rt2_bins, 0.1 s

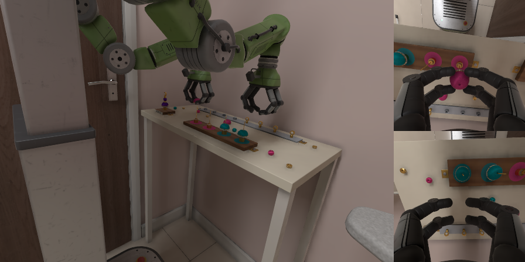R 444 -159 104, 0 0 -100, 1 100 0, 21, tips 19 -18 130, 18 18 131, -18 18 131, -18 -18 131. L 386 90 94, -1 0 -100, -10 99 0, 14, tips 18 15 130, 18 -15 130, -18 -14 130, -18 15 130. Base. Camera -159 -523 257, 63 70 -32, 76 -65 7

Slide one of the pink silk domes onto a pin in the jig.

0 128 128 128 128 128 128 213 128 128 128 128 128 128 128 128 128 128 128 128 128 128 128 128 128 128 255 128 128 128 128 128 128 128 128 128 128 128 128 128 128 128
